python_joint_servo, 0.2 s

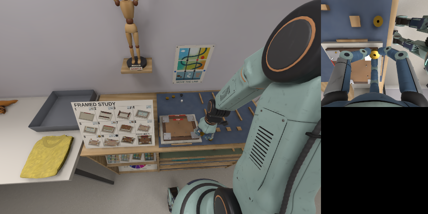R joints 10 22 136 2 17 -160, 326 -62 85, 0 -1 -100, -85 52 0, 19, tips 0 -18 146, 16 8 146, -15 9 146. Torso joints 312. Base. Camera 44 205 737, 60 -4 -80, -7 -100 0
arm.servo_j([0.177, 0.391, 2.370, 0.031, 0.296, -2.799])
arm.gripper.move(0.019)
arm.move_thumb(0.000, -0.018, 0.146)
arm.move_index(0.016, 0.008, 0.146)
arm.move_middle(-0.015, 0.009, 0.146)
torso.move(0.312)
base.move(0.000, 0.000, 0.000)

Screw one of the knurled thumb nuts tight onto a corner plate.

arm.servo_j([0.090, 0.388, 2.382, 0.036, 0.286, -2.813])
arm.gripper.move(0.005)
arm.move_thumb(0.000, -0.009, 0.141)
arm.move_index(0.006, 0.001, 0.140)
arm.move_middle(-0.003, 0.002, 0.140)
